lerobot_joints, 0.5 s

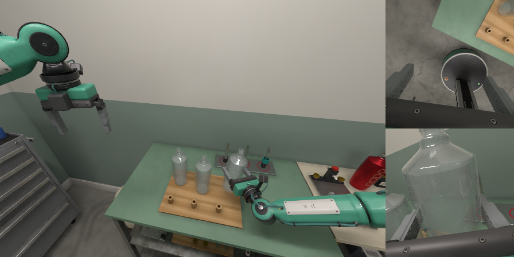R joints 70 56 -113 117 -48 -62 -51, 614 -222 177, 97 25 0, 24 -96 -11, 81. L joints 117 53 -88 105 113 -107 57, 514 273 479, 0 0 -100, 0 -100 0, 110. Torso joints 674. Base. Camera 145 -6 706, 84 -5 -54, -6 -100 0
{"right_j1.pos": 70.0, "right_j2.pos": 56.0, "right_j3.pos": -113.2, "right_j4.pos": 117.1, "right_j5.pos": -48.2, "right_j6.pos": -61.7, "right_j7.pos": -51.3, "right_grip.pos": 74, "left_j1.pos": 117.0, "left_j2.pos": 52.7, "left_j3.pos": -88.4, "left_j4.pos": 105.5, "left_j5.pos": 112.6, "left_j6.pos": -107.3, "left_j7.pos": 56.5, "left_grip.pos": 100, "t1.pos": 673.8, "forward.pos": 0.0, "left.pos": 0.0, "turn_left.pos": 0.0}

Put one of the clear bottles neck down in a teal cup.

{"right_j1.pos": 71.1, "right_j2.pos": 57.5, "right_j3.pos": -99.7, "right_j4.pos": 117.5, "right_j5.pos": -31.3, "right_j6.pos": -62.0, "right_j7.pos": -31.5, "right_grip.pos": 60, "left_j1.pos": 117.0, "left_j2.pos": 52.7, "left_j3.pos": -88.4, "left_j4.pos": 105.5, "left_j5.pos": 112.6, "left_j6.pos": -107.3, "left_j7.pos": 56.5, "left_grip.pos": 100, "t1.pos": 673.6, "forward.pos": 0.0, "left.pos": 0.1, "turn_left.pos": 0.0}
